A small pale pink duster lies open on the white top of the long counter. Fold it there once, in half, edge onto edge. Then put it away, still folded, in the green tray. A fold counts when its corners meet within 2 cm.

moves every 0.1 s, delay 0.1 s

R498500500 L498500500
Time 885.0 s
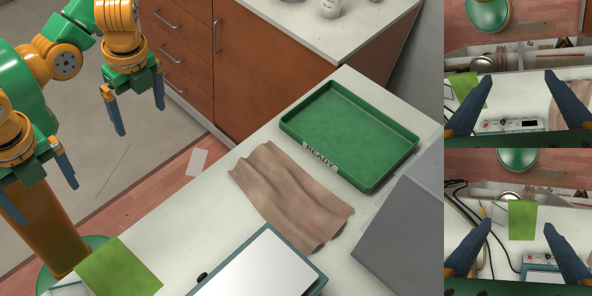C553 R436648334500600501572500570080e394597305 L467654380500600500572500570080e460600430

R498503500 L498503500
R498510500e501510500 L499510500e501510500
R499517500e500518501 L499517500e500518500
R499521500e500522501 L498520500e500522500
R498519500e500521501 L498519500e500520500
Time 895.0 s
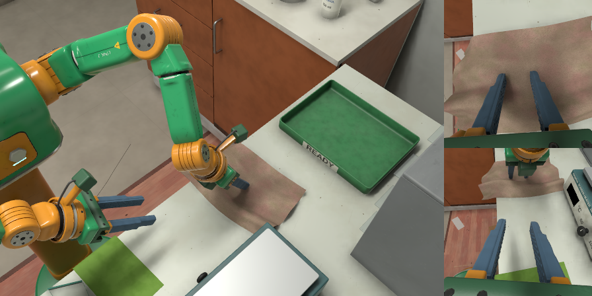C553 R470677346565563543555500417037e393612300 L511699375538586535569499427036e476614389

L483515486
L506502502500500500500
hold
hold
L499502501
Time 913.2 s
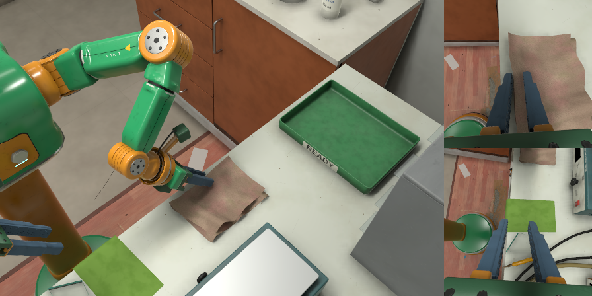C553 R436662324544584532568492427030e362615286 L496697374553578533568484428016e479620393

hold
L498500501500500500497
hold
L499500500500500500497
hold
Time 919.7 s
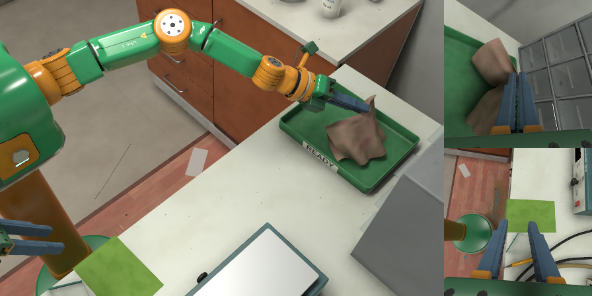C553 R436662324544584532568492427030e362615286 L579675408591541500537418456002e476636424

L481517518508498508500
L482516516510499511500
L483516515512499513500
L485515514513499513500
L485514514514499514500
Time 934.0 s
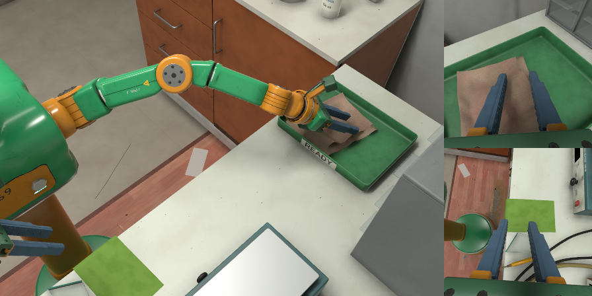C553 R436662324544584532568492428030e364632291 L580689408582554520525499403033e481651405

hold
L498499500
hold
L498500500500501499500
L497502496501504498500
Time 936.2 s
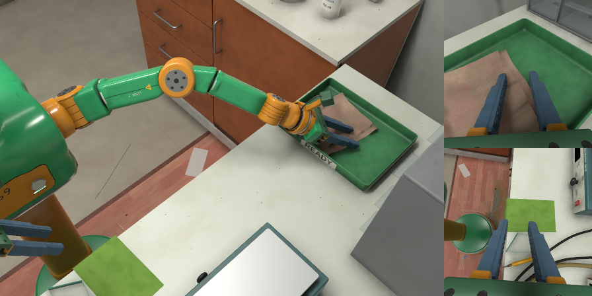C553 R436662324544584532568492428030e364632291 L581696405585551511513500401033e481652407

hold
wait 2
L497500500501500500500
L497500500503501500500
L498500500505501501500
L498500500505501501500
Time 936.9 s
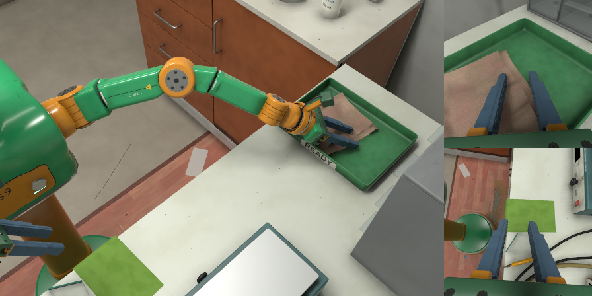C553 R436662324544584532568492428030e364632291 L581696405585551512512503401033e481652406

hold
hold
L498499498501502500494
L499499496503504500500
L499499495504504500500
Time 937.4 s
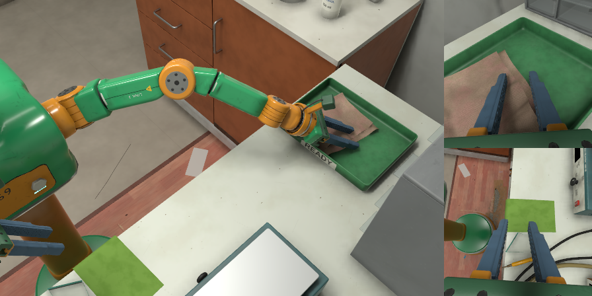C553 R436662324544584532568492428030e364632291 L581696404585551512510508401028e481652406

L499499495503503500494
L498499496502503500500
L498499498501502500494
hold
hold
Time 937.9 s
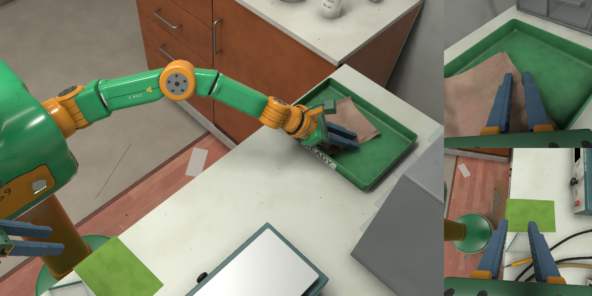C553 R436662324544584532568492428030e364632291 L581696402585551511505513401015e481652405

L498491499
L497483499
L493478501499498500500
L488477502498496501500
L481481503495492503500
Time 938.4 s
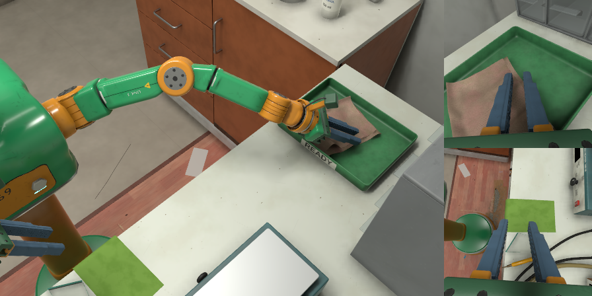C553 R436662324544584532568492428030e364632291 L580689402585552512507511401015e479647407

L476487504492489504500
L473489505491487504500
L472490506491486505500
L472490506492486505500
L472491505492487505500
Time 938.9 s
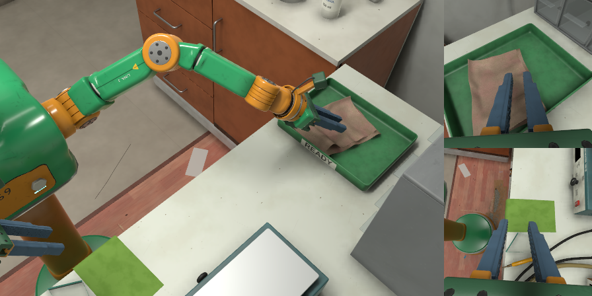C553 R436662324543584532569492428030e364632291 L567682405577560521528497404015e473637412

L476493504493488504500
L482494504495491504500
L489496502497495503500
hold
L498500500500499500500
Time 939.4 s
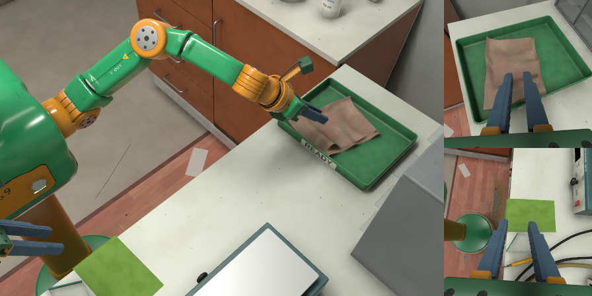C553 R436662324544584532568492428030e364632291 L559678406570566526542490410015e470633413

hold
hold
L500494506498500500540
L502487512497500500540
L504483516496500500540
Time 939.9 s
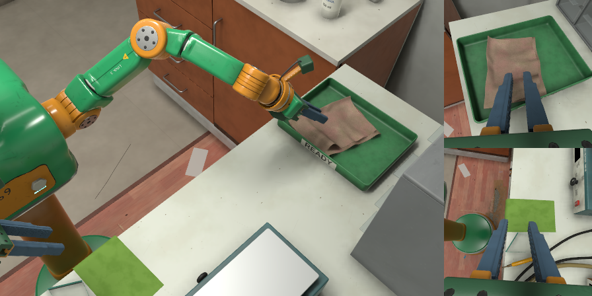C553 R436662324544584532568492428030e364632291 L559677408570567525543488410028e470634414

L505481517496501500540
L504483516497501499523
L503486512498500499500
L501491506
L499497502
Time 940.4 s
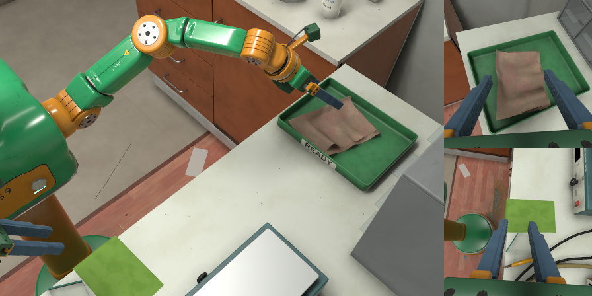C553 R436662324544584532568492428030e364632291 L562669416570569520542483411080e470636417

hold
hold
hold
hold
hold
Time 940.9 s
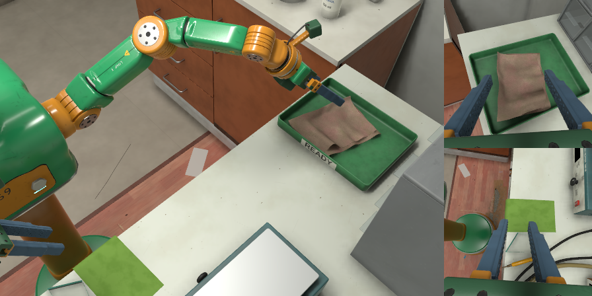C553 R436662324544584532568492428030e364632291 L562669416570568520542483411080e470635416

hold
hold
hold
hold
hold
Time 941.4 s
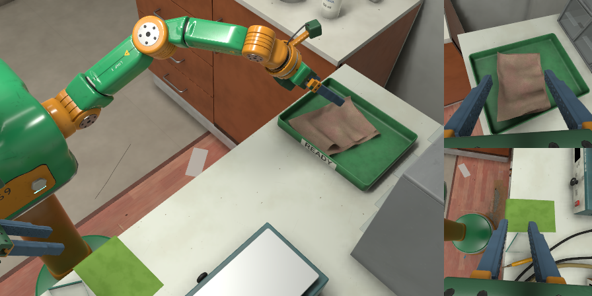C553 R436662324544584532568492428030e364632291 L562669416570568520542483411080e470635416

done
